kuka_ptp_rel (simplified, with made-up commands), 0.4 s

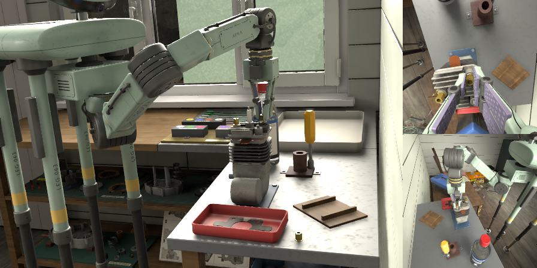R joints 23 119 -71 104 123 -99 166, 559 261 233, 0 0 -100, 97 23 0, 12. Torso joints 615. Base. Camera 1313 -813 536, -65 71 -26, 75 66 -8

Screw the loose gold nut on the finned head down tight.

PTP_REL {A1 -0.64, A2 -1.71, A3 1.10, A4 0.08, A5 -1.22, A6 -1.53, A7 -7.31}
GRIP(27.4)
